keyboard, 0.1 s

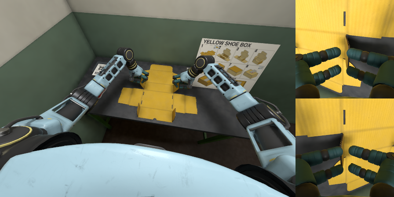R 200 534 406, -35 94 6, -92 -35 15, 8, tips 19 -10 106, 19 14 109, -19 14 109, -19 -10 106. L -40 535 444, 35 93 -6, -92 36 15, 8, tips 19 10 106, 19 -14 109, -19 -14 109, -19 11 106. Base. Camera 588, 0 87 50, 100 0 0

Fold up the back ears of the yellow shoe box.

R> a8 r1 w1 j2 L> d9 r1 s1 l1 thumb 0 1 1
